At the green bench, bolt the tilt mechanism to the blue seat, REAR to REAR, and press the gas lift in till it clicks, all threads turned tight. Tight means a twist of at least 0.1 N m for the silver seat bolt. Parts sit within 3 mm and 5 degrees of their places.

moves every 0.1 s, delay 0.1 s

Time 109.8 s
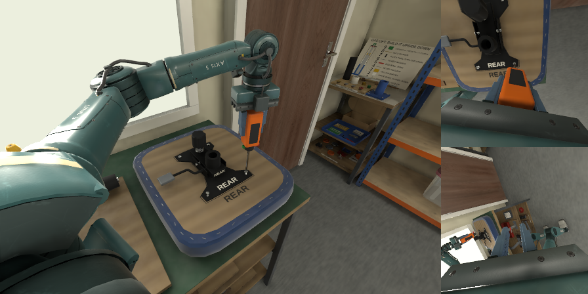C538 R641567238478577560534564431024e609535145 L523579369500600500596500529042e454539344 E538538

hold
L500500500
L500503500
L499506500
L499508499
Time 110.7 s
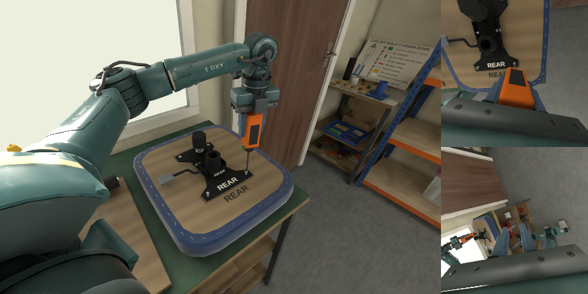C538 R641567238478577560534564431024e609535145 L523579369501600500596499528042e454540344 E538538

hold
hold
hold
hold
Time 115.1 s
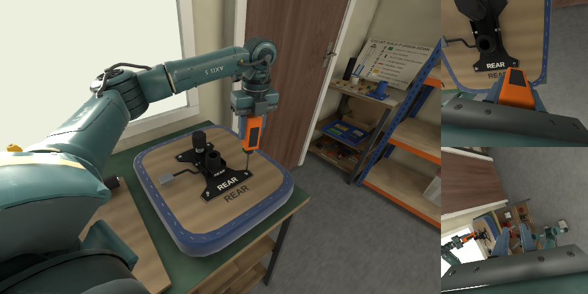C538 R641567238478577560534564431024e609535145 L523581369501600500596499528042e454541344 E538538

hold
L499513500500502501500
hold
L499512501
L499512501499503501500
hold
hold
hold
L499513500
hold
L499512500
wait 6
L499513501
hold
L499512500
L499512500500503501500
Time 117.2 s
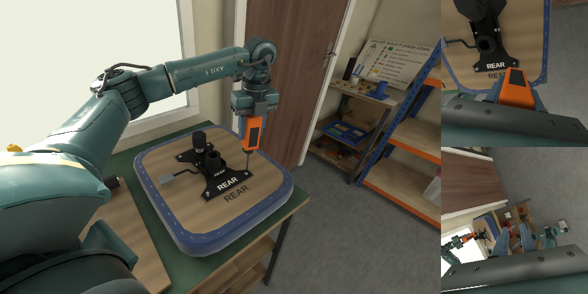C538 R641567238478577560534564431024e609535145 L523581369501600500596499527042e454541344 E538538

hold
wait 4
L499513501499497501500
L499513501499492501500
L499513501499492501500
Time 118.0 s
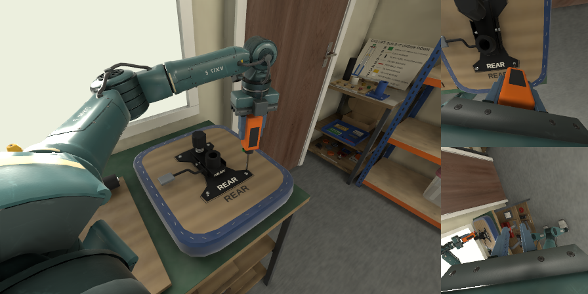C538 R641567238478577560534564431024e609535145 L523581369501600500595499531042e454541344 E538538

hold
hold
L499510500
L499507500
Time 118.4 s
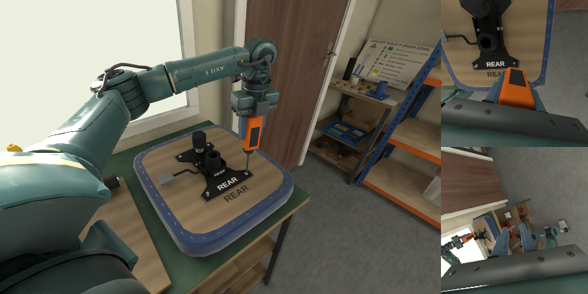C538 R641567238478577560534564431024e609535145 L523581369501600500594500534042e454541344 E538538

L498501500
L497495499
L491488495
L484483489500501501500
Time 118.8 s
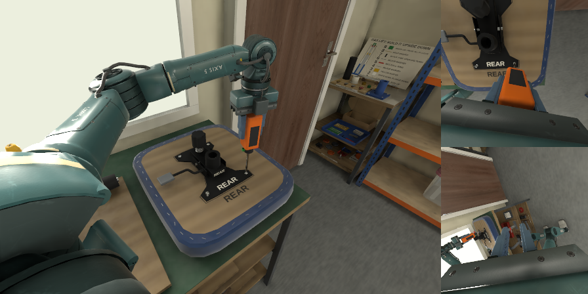C538 R641567238478577560534564431024e609535144 L522580368501600499594500534042e453541343 E538538

L476484482500502500500
L469489477499503500500
L463492474499503500500
L460494472499503501500
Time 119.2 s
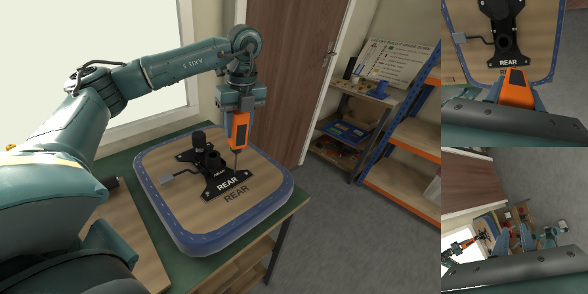C538 R641567238478577560534564431024e609535145 L510575359500600499595500531042e440539341 E538538

L461496472499503501500
L466499475
L474502481499502500500
L482504487
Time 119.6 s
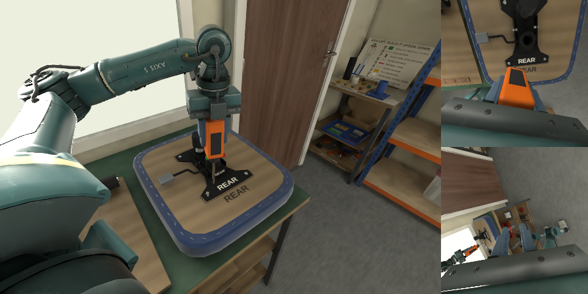C538 R641567238478577560534564431024e609535145 L495574349500600498596501528042e425540335 E538538

L490506493
L497505497
L500503499
L500500500
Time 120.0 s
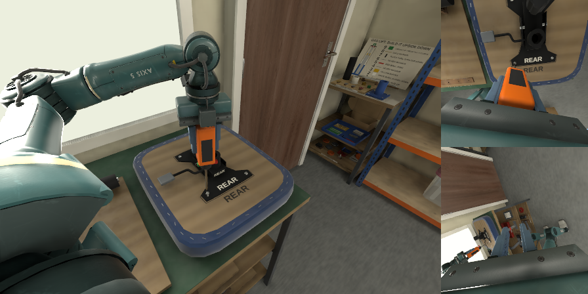C538 R641567238478577560534564431024e609535145 L493577347499600498596501527042e422540334 E538538

hold
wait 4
L501500500
L501502500
L501503500
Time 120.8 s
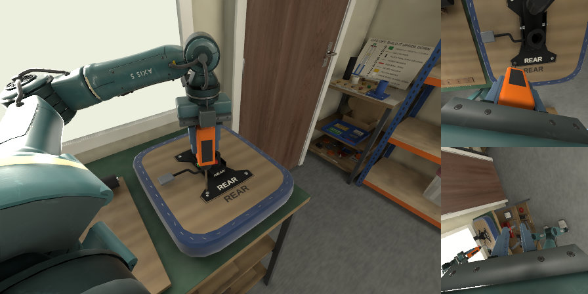C538 R641567238478577560534564431024e609535145 L493577347500600498596501527042e422540334 E538538

L501503500
L500503500
L500502500
hold
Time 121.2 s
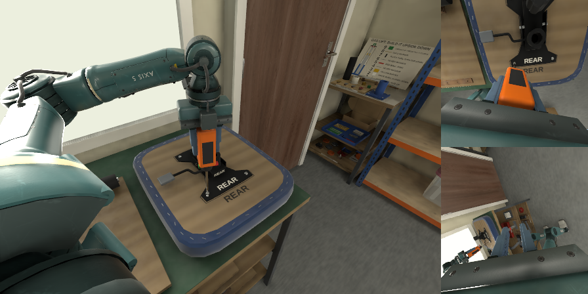C538 R641567238478577560534564431024e609535145 L493578347499600498596501527042e422541334 E538538

hold
hold
L500502499
L500505499
L500507500
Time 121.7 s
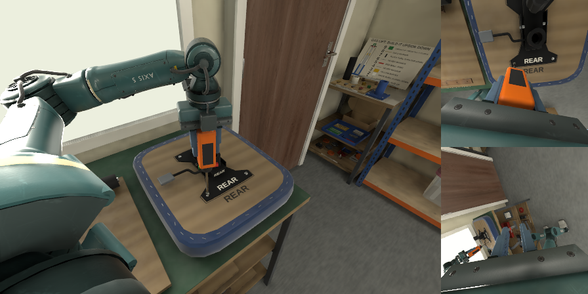C538 R641567238478577560534564431024e609535145 L493579347500600498596501527042e422541334 E538538

L499508500500501500500
L499509500
L499508500
L499509500
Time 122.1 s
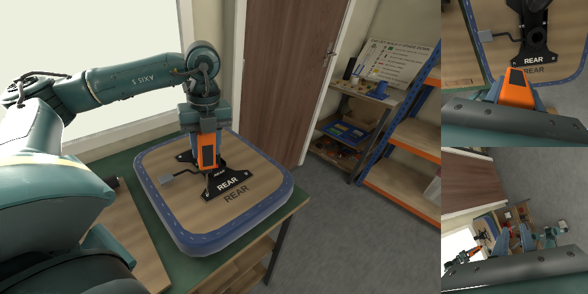C538 R641567238478577560534564431024e609535145 L493580347500600498596501526042e422541334 E538538

hold
hold
hold
L499509500
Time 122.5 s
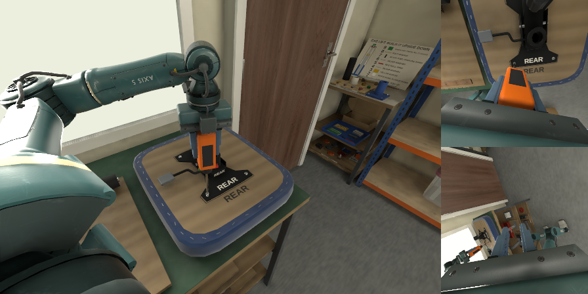C538 R641567238478577560534564431024e609535145 L493580347500600498596501526042e422541334 E538538

hold
L499509500
hold
L499509501
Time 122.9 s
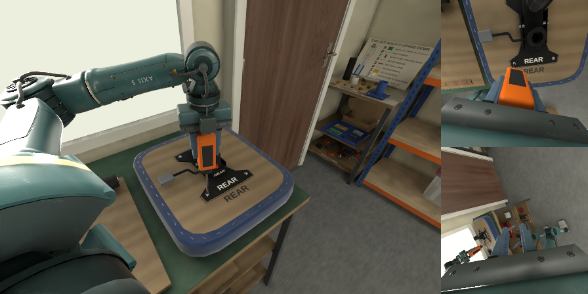C538 R641567238478577560534564431024e609535145 L493580347500600498596500526042e421541334 E538538

hold
L499509500
L499509500
hold
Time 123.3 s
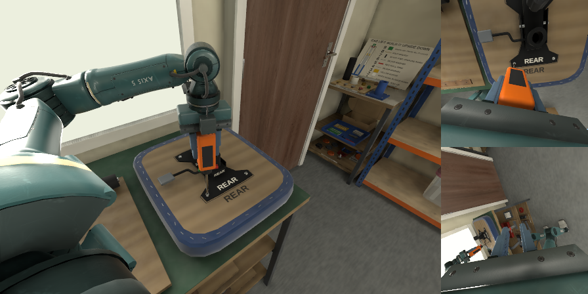C538 R641567238478577560534564431024e609535145 L493581347500600498596500526042e421541334 E538538

hold
L499510500500501501500
hold
hold
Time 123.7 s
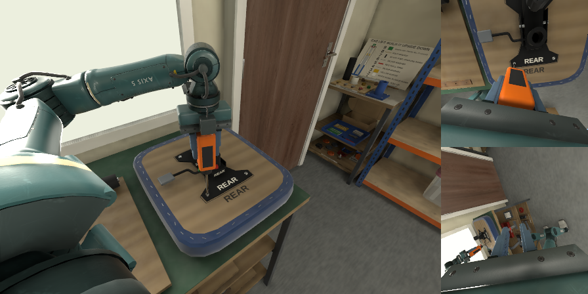C538 R641567238478577560534564431024e609535145 L493581347500600499597500526042e421541334 E538538

L499509501
hold
L499509501
hold
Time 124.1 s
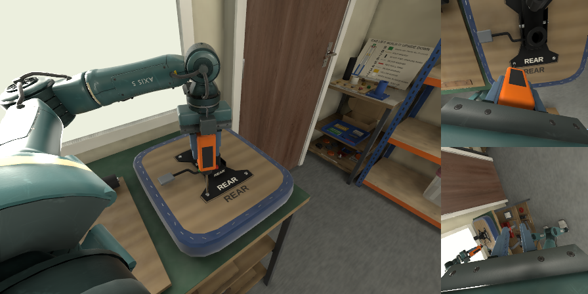C538 R641567238478577560534564431024e609535145 L493581347500600498597501526042e421541334 E538538

L499509500
L499509500
L499510500
L499509501499501500500
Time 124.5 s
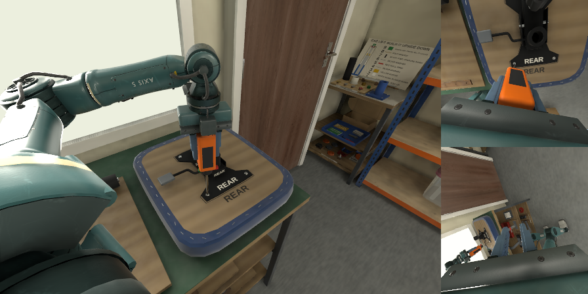C538 R641567238478577560534564431024e609535145 L493581347500600499597501526042e421541334 E538538

L499509501
hold
L499510500
hold
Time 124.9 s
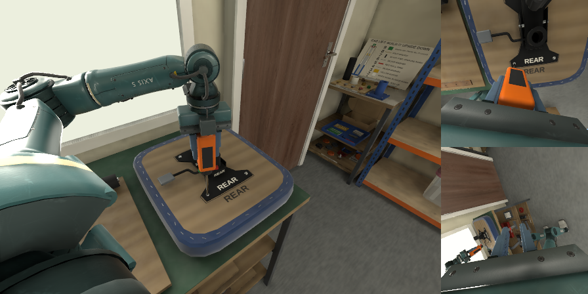C538 R641567238478577560534564431024e609535145 L493582348500600498597500525042e421541334 E538538

hold
hold
L499509500500501501500
L500500501500501500500
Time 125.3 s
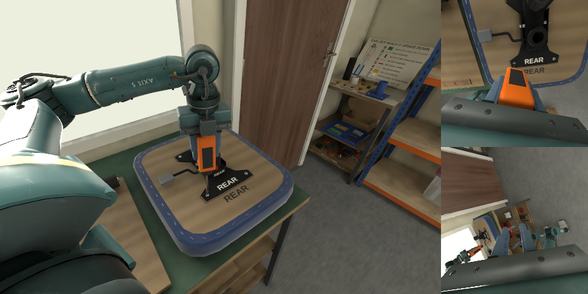C538 R641567238478577560534564431024e609535145 L493582348500600498596500527042e421542334 E538538

hold
hold
hold
hold
L500500501500495500500
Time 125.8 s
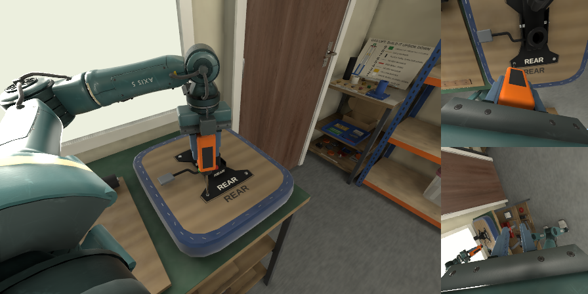C538 R641567238478577560534564431024e609535145 L493582347500600498596500527042e421541333 E538538

L500500501500491500500
L500500500501492500500
L500500500
hold
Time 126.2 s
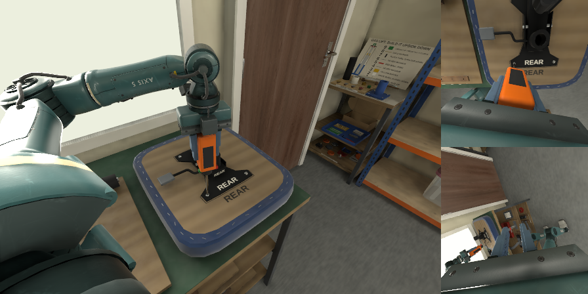C538 R641567238478577560534564431024e609535145 L493582347500600498594501535042e421541333 E538538

L500500501500500500500
hold
hold
L500498500
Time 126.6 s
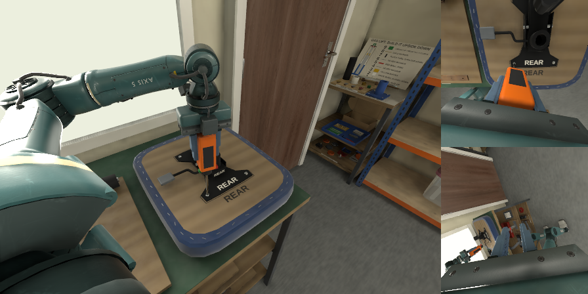C538 R641567238478577560534564431024e609535145 L493582347500600498593501536042e421541333 E538538

L500495500
L499490499
L498485498
L495480496
